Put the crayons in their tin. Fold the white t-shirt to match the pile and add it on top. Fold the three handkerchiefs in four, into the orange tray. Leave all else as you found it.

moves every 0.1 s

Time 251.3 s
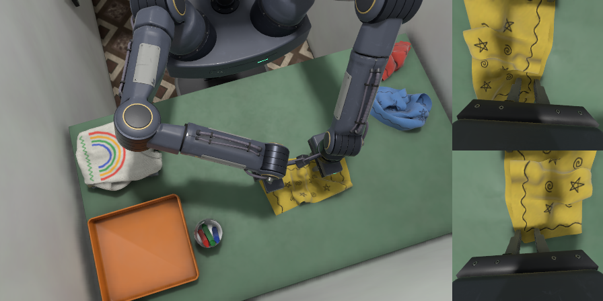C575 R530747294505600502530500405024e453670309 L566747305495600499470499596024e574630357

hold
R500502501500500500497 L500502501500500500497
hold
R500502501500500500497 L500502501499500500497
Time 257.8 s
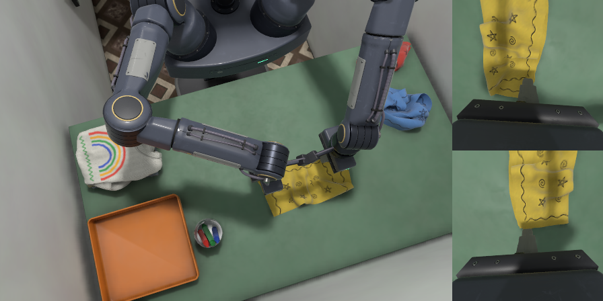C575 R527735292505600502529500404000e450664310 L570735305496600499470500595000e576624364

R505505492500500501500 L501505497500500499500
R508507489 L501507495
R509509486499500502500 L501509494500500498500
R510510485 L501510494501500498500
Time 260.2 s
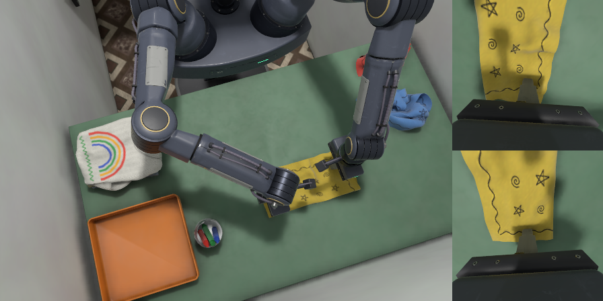C575 R532747279500600500529500404000e461672309 L581747303499600500470500595000e580632358

R496500500 L508500503
R497500500 L506500502
R498500500 L504500502
hold
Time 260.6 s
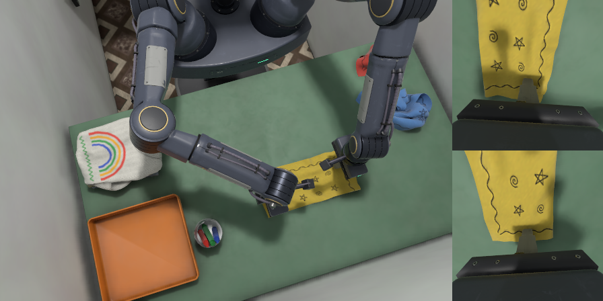C575 R531747279500600500530500404000e460672309 L583747303499600500470500595000e581632358

hold
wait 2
R499497501 L500497501
R499494501500501500500 L500492501
R500491501500504500500 L501487502500499499500
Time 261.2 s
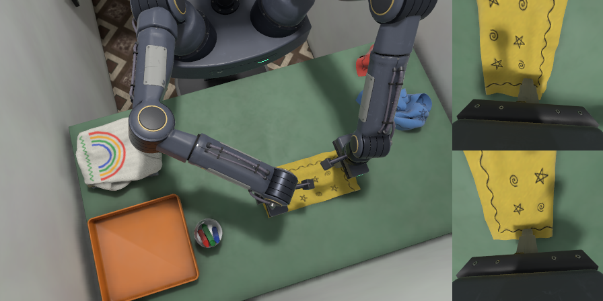C575 R530746278500600501528500404000e460671309 L583745304500600500470500595000e581632359

R500489501500507500500 L501484503500498499500
R499491501500511500500 L502485504500497500500e497491505
R499493502500514500500e500498500 L503486505500495500500
R499495502500515500500 L504488506500494500500
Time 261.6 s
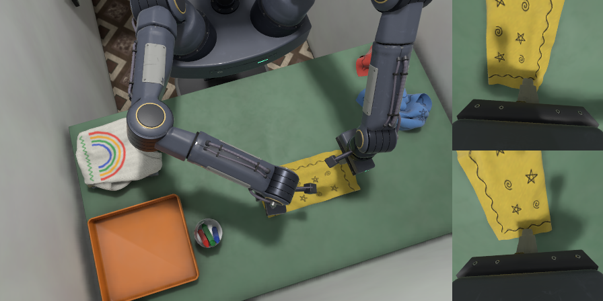C575 R530743279500600501511501401000e459669309 L585739305500600500464500593000e580627362

R499497501499516500500 L504488507500494500500
R499497501499516500500 L504488507500495500500
R499497502500516500500 L504489506500495500500
R500497502501516500500e501501500 L504489506500495500500
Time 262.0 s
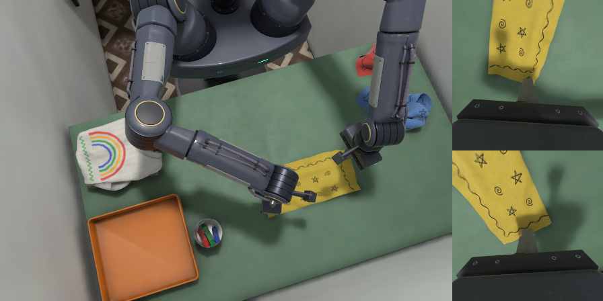C575 R530741279500600500485500401000e459667309 L587734308500600500457500590000e580623366

R500496502500516500500 L504489506500495500500
R499496502500516500500 L504488506500495500500
R499497502500516500500 L504488506500494500500
R499498501500516500500 L505488507500493500500
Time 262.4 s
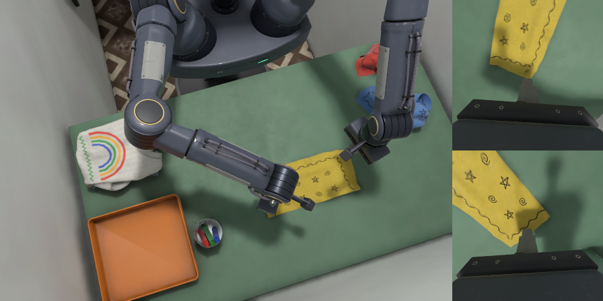C575 R530740279500600500461500408000e459666310 L589729310500600500449500586000e580620369

R499498501500516500500 L505489509500493500500
R499499502500516500500e499501500 L507488511500492500500
R499500502500516500500 L508487513500491500500
R499501502500516499500 L508487514500490500500
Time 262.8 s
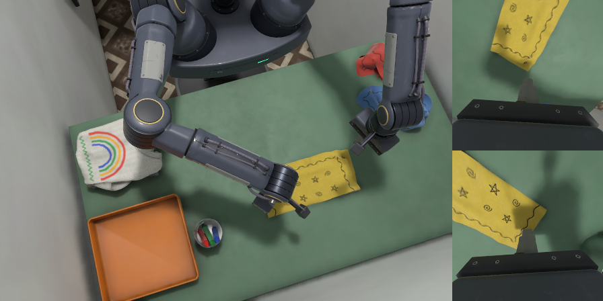C575 R529740280500600500442500418000e459665310 L592725314500600500440500580000e581616375

R500501502500516499500 L508487515501489500500
R499501501500516500500 L508487515500489500500
R499501501500516500500 L508487514500489500500
R499502502501516499500e499504499 L509487514500489500500
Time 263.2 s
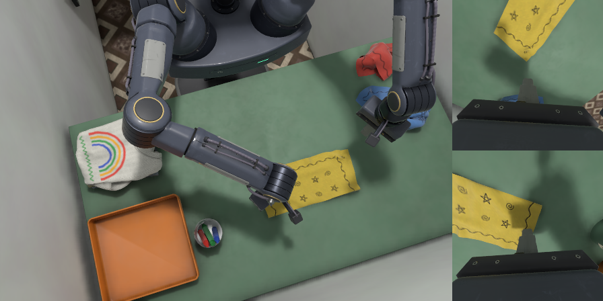C575 R529741280501600501422501438000e459664310 L596719321500600500426500567000e581612381

R499502502501516499500 L509487515500490500500
R499501501500516500500 L508487515500490500500
R499501501500516500500 L508486515500489500500
R499501502500515499500 L508488514500490500500
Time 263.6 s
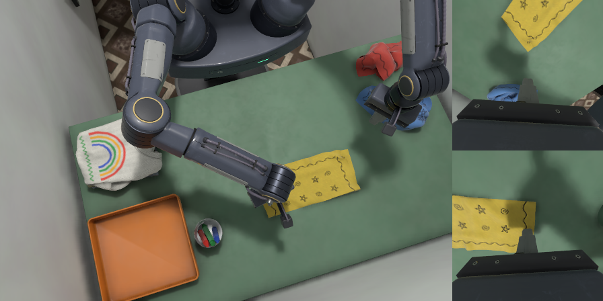C575 R529742280502600501409502459000e458664310 L600713327500600500416500554000e581609388

R499501502500513499500 L507490512501492500500
R499501501500509500500 L505492509501494500500
R500500500500505500500 L503495505500496500500
R500499501500503500500 L501497503
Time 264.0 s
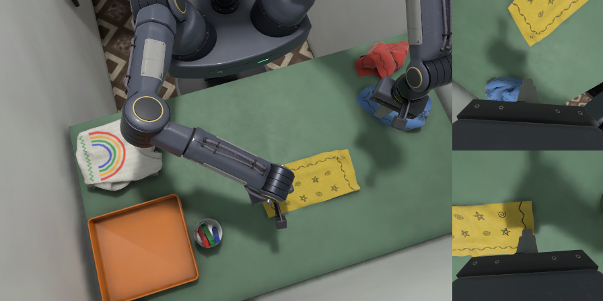C575 R529743281502600501405502470000e458664310 L602710331500600500412500547000e581607392

hold
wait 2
R499500500500500500540
Re499506499
R500499501
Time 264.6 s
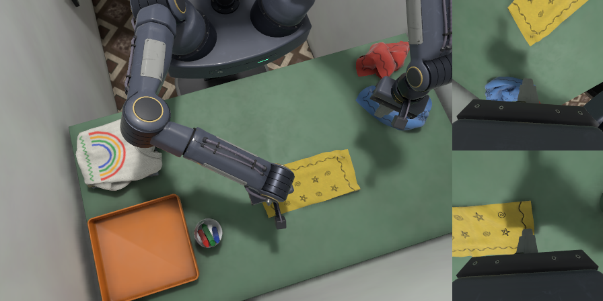C575 R529743281502600501404502471000e458665310 L602710331500600500412499547000e581607392

hold
hold
hold
hold
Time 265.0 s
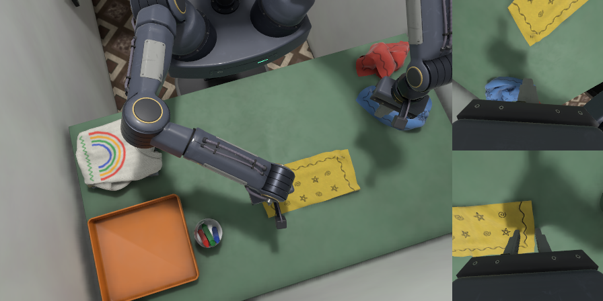C575 R529743281502600501404502471039e458665310 L602710331500600500412499547000e581607392

hold
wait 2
R499501501
R499503501
R499505501
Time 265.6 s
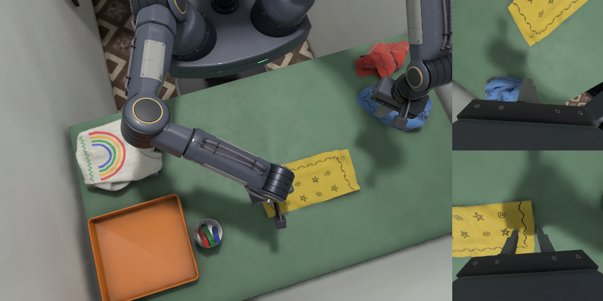C575 R529743281502600501404502471040e458665310 L602710331500600500412499547000e581607392

R499507501
R500508501
R500508501
R499505501
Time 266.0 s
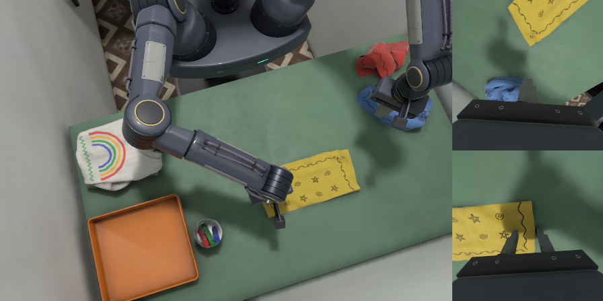C575 R529747281502600501404502471040e458667309 L602710331500600500412499547000e581607392

R499503501
hold
hold
R499501501500500500497
hold
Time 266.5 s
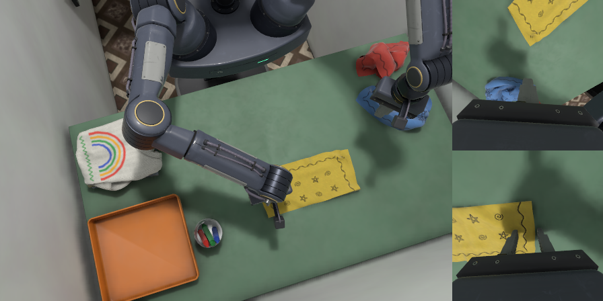C575 R529748281503600501404503471040e458667309 L602710331500600500412499547000e581607392

R500501501
R499501501500499500497
R499501501
R499501501500500501497
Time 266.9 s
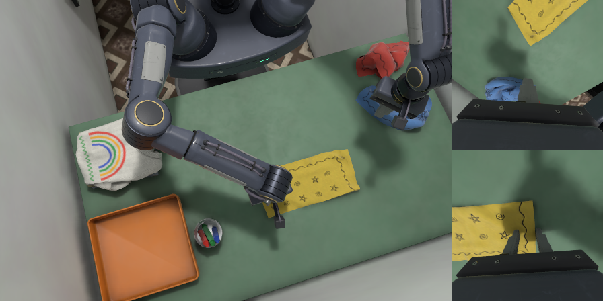C575 R529748281503600501405503470032e458667309 L602710331500600500412499547000e581607392

hold
R498501501500500500497
hold
R499501500500500501497
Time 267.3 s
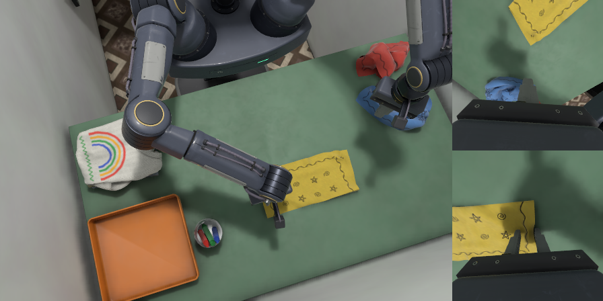C575 R529748281503600501405503470026e458667309 L602710331500600500412499547000e581607392

R499501500
R499501501499500500497
hold
R499501500500500500497
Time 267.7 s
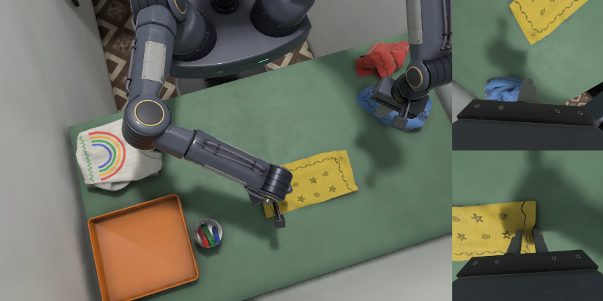C575 R529747281503600501405503470021e458667309 L602710331500600500412499547000e581607392

hold
R499501501500500501497
hold
R499501501500501500497
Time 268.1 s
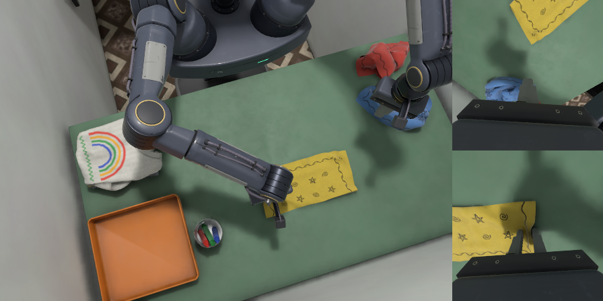C575 R529747281502600501405502470019e458667309 L602710331500600500412499547000e581607392

hold
R499501501500500500497
hold
R499501501500500500497
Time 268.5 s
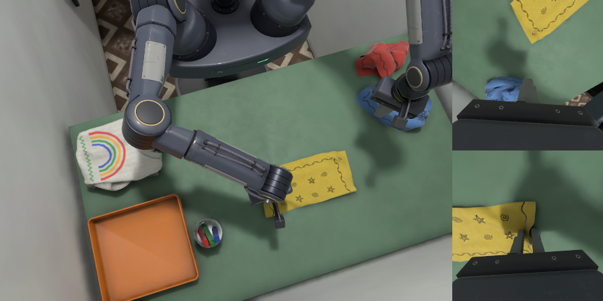C575 R529747281502600501404503471013e458667309 L602710331500600500412499547000e581607392

hold
R499501500500500500497
hold
R500502501500500500497
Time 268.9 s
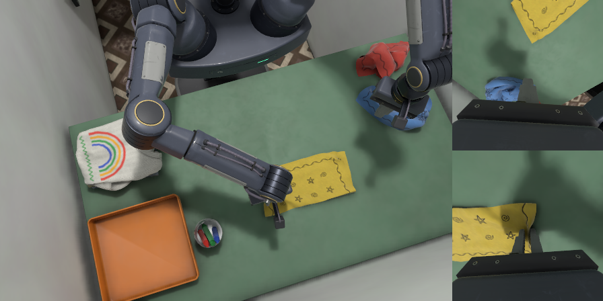C575 R529747281503600501404503471007e458667309 L602710331500600500412499547000e581607392

hold
R499501501500500500497
hold
hold
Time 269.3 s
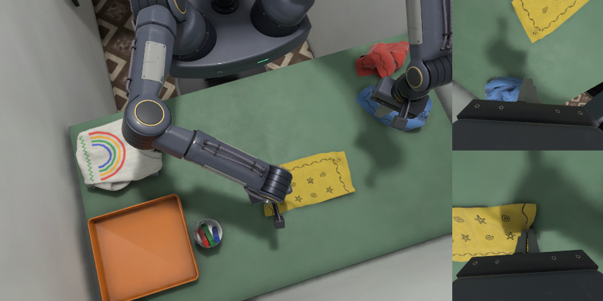C575 R529747281503600501404503471002e458667309 L602710331500600500412499547000e581607392

R500502501
R501502501
R502501502
R502502502
R502502502
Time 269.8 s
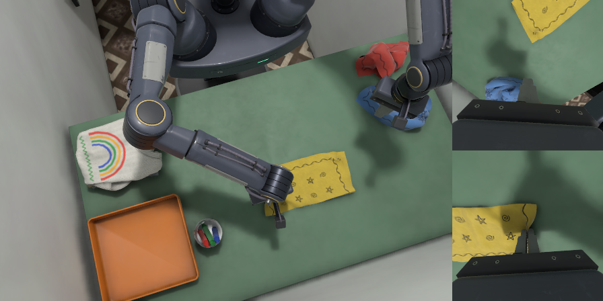C575 R530747281503600501404503471002e459667309 L602710331500600500412499547000e581607392

R503501502
R503502502
R503502502
R503501503
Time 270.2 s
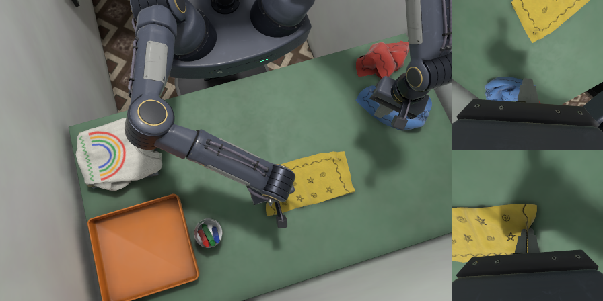C575 R531747281503600501404503471002e460667309 L602710331500600500412499547000e581607392

R503502503
R503502503
R503501502
hold
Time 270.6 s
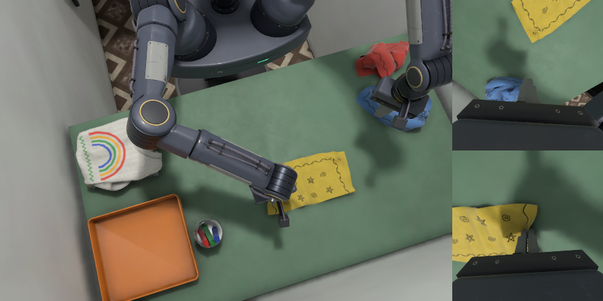C575 R532747282502600501404503471002e461667309 L602710331500600500412499547000e581607392

R501502502
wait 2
R500499501500500500497
R499497501
R497492500500500501500
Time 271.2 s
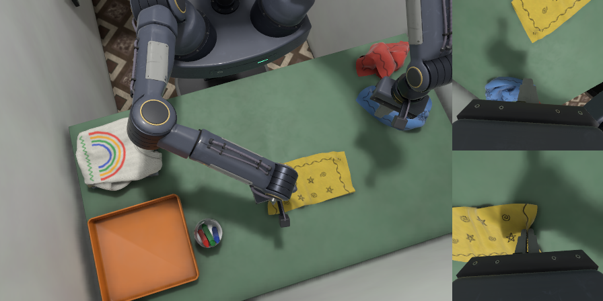C575 R532747282502600501404503471002e461667310 L602710331500600500412499547000e581607392

R495487500499500501504
R494485500499500501500e496494501
R494486500e497497500
R495489499500500501500
